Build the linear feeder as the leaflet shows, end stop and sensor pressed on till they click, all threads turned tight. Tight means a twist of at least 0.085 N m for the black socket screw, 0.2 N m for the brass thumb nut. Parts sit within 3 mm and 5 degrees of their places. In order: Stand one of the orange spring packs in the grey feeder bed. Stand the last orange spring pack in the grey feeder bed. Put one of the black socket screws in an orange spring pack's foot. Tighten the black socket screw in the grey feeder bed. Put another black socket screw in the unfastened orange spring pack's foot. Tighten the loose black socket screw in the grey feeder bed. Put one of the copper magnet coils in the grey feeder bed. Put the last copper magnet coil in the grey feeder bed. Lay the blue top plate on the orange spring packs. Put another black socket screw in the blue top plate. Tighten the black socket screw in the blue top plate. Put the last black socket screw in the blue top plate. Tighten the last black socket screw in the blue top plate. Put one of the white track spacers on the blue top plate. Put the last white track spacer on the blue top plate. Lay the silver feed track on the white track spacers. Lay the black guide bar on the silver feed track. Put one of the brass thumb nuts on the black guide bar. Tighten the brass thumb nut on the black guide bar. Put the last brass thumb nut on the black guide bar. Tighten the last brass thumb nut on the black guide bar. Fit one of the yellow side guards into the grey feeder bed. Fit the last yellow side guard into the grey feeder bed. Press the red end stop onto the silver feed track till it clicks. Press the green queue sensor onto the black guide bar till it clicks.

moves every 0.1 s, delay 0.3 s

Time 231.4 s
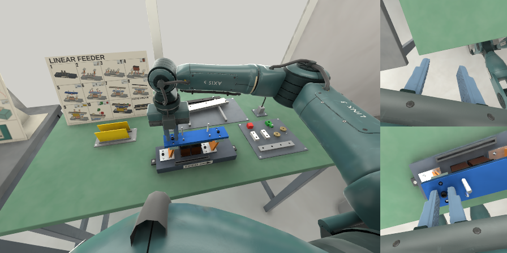C547 R485596325500600500598500522015e561544320 L385572280500600501597500475045e367540211 E489545

R500500500500447500500
R500500500500447500500
R500500500499447500500
R500500500499447500500
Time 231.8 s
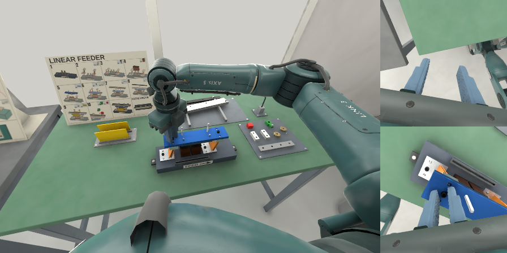C547 R485596325500600500551500586015e561544320 L385572280500600501597500475045e367540211 E489545

R500500500500447501500
R500500500500447501500
R500500500499447500500
R500500500499447500500
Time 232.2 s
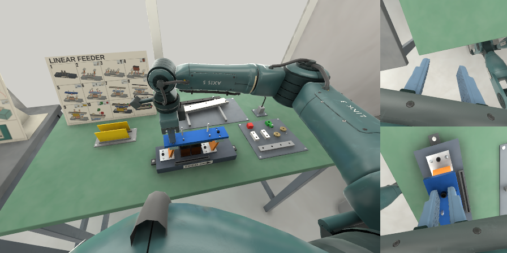C547 R485596325500600500473500596015e561544320 L385572280500600501597500475045e367540211 E489545

R500500500500447500500
R500500500500447500500
R500500500499447500500
R500500500499447500500
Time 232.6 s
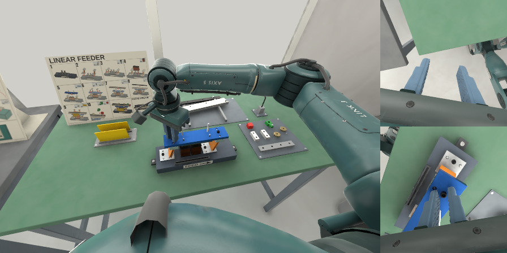C547 R485596325500600500412500547015e561544320 L385572280500600501597500475045e367540211 E489545

R500500500500447500500
R500500500500447501500
R500500500499447500500
R500500500499450500500
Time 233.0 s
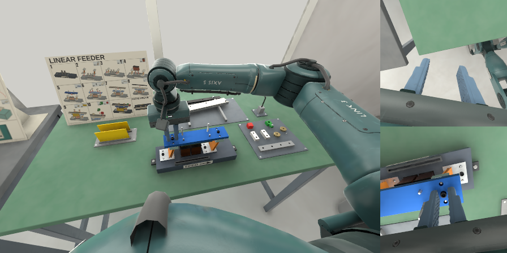C547 R485596325500600500405500469015e561544320 L385572280500600501597500475045e367540211 E489545

R500500500500462500500
R500500500500476500500
R500500500500488500500
hold
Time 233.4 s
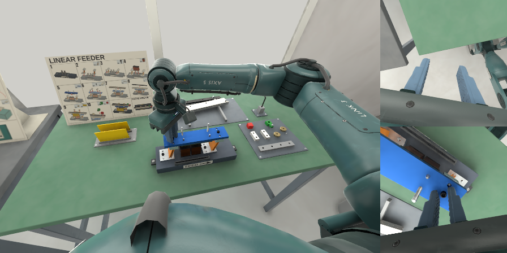C547 R485596325500600500456500410015e561544320 L385572280500600501597500475045e367540211 E489545

hold
R500500500500501500485
hold
hold
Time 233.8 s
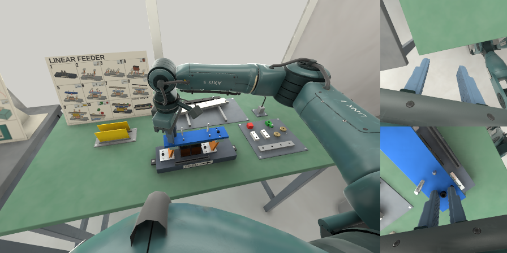C547 R485596325500600500477500403015e561544320 L385572280500600501597500475045e367540211 E489545

hold
hold
hold
R500500500500523500500
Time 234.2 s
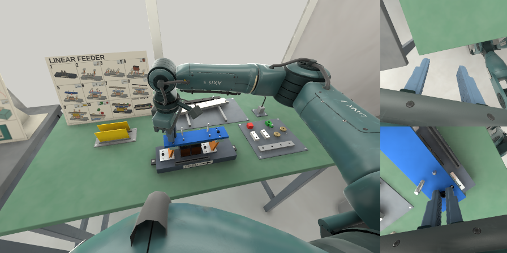C547 R485596325500600500476500403009e561544320 L385572280500600501597500475045e367540211 E489545

R500500500500546500500e501498500
R500500500501553500500
R500500500501553500500
R500500500500554500500
R500500500500555500500
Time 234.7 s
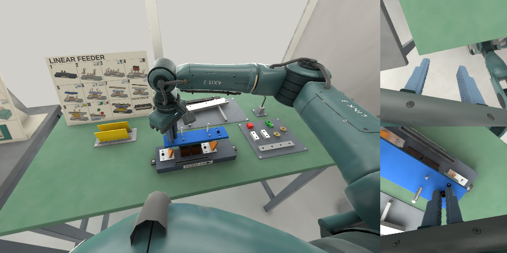C547 R485596325500600500437500423009e561543320 L385572280500600501597500475045e367540211 E489545

R500500500500555499500
R500500500501554499500
R500500500501554500500
R500500500500554500500
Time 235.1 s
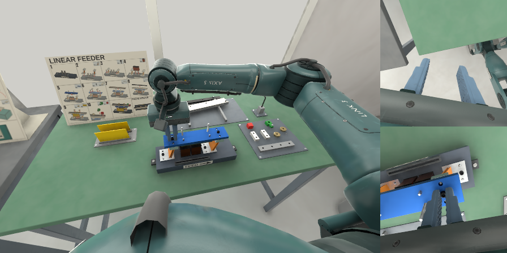C547 R485596325500600500400500494009e561544320 L385572280500600501597500475045e367540211 E489545

R500500500500554500500
R500500500501554499500
R500500500501555500500
R500500500500554500500
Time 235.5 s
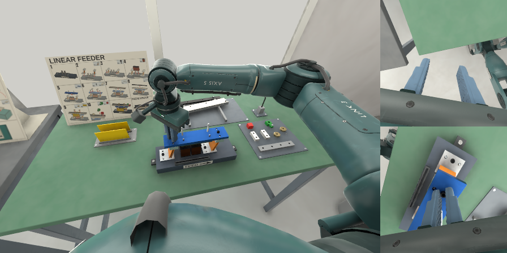C547 R485596325500600500428500569009e561544320 L385572280500600501597500475045e367540211 E489545

R500500500500554500500
R499500500501555499500e500498500
R500500500501554499500
R500500500500554500500
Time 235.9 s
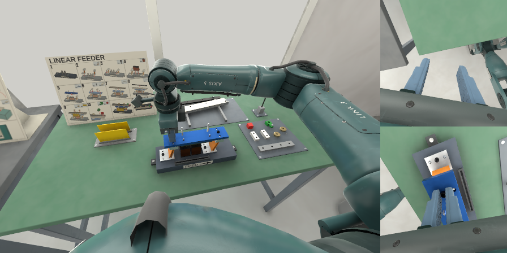C547 R485596325500600500502500600009e561545320 L385572280500600501597500475045e367540211 E489545

R500500500500554500500
R500500500501555499500
R500500500501555499500
R500500500501554500500
